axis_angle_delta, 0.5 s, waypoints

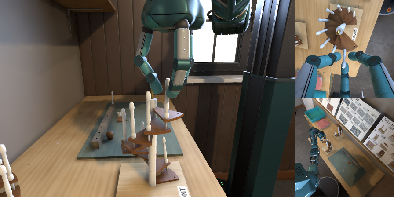R 429 491 272, 4 2 -100, -94 34 -3, 19, tips 0 -18 152, 16 9 152, -15 9 153. Base. Camera 473 779 337, -3 -96 -28, -100 3 -1

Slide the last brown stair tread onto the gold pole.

position: -0.1 0.0 2.0; rotation: 0.06 -0.01 -1.00 4.9; gripper: 2.0; thumb: 0.0 -0.1 0.0; index: 0.1 0.0 0.0; middle: -0.1 0.0 0.0
base: 0.0 0.0 0.0
